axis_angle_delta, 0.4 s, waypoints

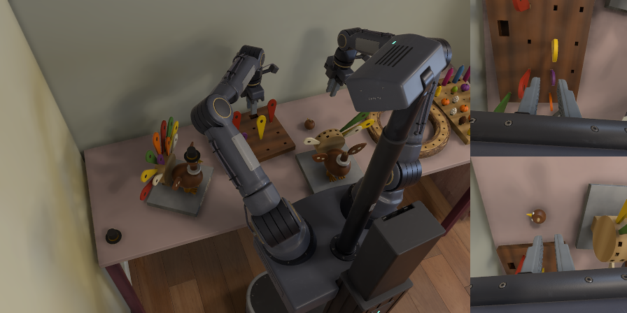R 481 -257 212, 1 14 -99, -100 1 -1, 16. L 542 36 195, -5 -1 -100, -100 4 5, 24. Base. Camera -413 538 1318, 55 -25 -79, -42 -91 0

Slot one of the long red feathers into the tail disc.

right position: 0.0 0.0 0.0
left position: 4.4 1.8 -0.6; rotation: 1.00 -0.05 0.07 14.3
base: 0.0 0.0 0.0
